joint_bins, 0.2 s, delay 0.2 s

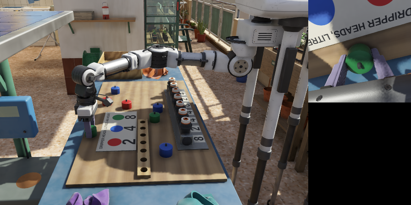R joints 3 95 -93 56 -85 90 -128, 847 280 31, 0 -1 -100, -2 100 -1, 45. Torso joints 583. Base. Camera 576 1125 548, 3 -91 -42, -100 -3 0

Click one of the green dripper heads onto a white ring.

142 134 134 168 133 129 155 82 128 128 128 128
